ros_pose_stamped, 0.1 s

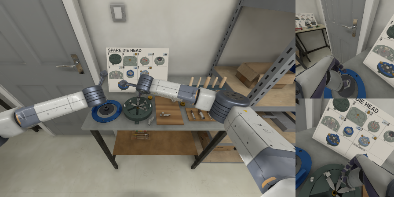R 649 58 900, 3 18 -98, 100 -2 3, 1, tips 15 36 124, 16 58 125, 7 45 63, -10 42 56, -22 41 51. L 598 253 950, 54 -20 -82, -34 -94 0, 12, tips 15 -28 124, 15 -66 126, 7 -44 74, -10 -40 66, -21 -40 59. Base. Head 0 43. Camera 133 0 1382, 73 0 -68, 0 -100 0
right_pose: {position: {x: 0.6494, y: 0.0583, z: 0.9000}, orientation: {x: -0.710, y: -0.699, z: -0.072, w: 0.054}}
right_gripper: {position: 0.0005}
right_thumb: {thumb_x: 0.0154, thumb_y: 0.0359, thumb_z: 0.1241}
right_index: {index_x: 0.0158, index_y: 0.0575, index_z: 0.1253}
right_middle: {middle_x: 0.0065, middle_y: 0.0453, middle_z: 0.0630}
right_ring: {ring_x: -0.0103, ring_y: 0.0422, ring_z: 0.0560}
right_little: {little_x: -0.0219, little_y: 0.0412, little_z: 0.0506}
left_pose: {position: {x: 0.5979, y: 0.2526, z: 0.9495}, orientation: {x: 0.939, y: -0.166, z: 0.296, w: 0.052}}
left_gripper: {position: 0.0116}
left_thumb: {thumb_x: 0.0149, thumb_y: -0.0281, thumb_z: 0.1243}
left_index: {index_x: 0.0148, index_y: -0.0659, index_z: 0.1257}
left_middle: {middle_x: 0.0065, middle_y: -0.0435, middle_z: 0.0737}
left_ring: {ring_x: -0.0098, ring_y: -0.0404, ring_z: 0.0659}
left_little: {little_x: -0.0209, little_y: -0.0396, little_z: 0.0593}
base: {forward: 0.0000, left: 0.0000, turn_left: 0.000}
head: {pan: -0.001, tilt: 0.752}

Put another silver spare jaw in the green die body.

right_pose: {position: {x: 0.6526, y: 0.0583, z: 0.8971}, orientation: {x: -0.711, y: -0.698, z: -0.060, w: 0.066}}
right_gripper: {position: 0.0002}
right_thumb: {thumb_x: 0.0177, thumb_y: 0.0509, thumb_z: 0.1191}
right_index: {index_x: 0.0180, index_y: 0.0426, index_z: 0.1196}
right_middle: {middle_x: 0.0065, middle_y: 0.0450, middle_z: 0.0631}
right_ring: {ring_x: -0.0106, ring_y: 0.0424, ring_z: 0.0558}
right_little: {little_x: -0.0215, little_y: 0.0412, little_z: 0.0505}
left_pose: {position: {x: 0.5980, y: 0.2525, z: 0.9494}, orientation: {x: 0.939, y: -0.166, z: 0.296, w: 0.053}}
left_gripper: {position: 0.0117}
left_thumb: {thumb_x: 0.0148, thumb_y: -0.0282, thumb_z: 0.1243}
left_index: {index_x: 0.0145, index_y: -0.0655, index_z: 0.1256}
left_middle: {middle_x: 0.0064, middle_y: -0.0436, middle_z: 0.0733}
left_ring: {ring_x: -0.0099, ring_y: -0.0403, ring_z: 0.0652}
left_little: {little_x: -0.0207, little_y: -0.0396, little_z: 0.0595}
head: {pan: -0.003, tilt: 0.751}
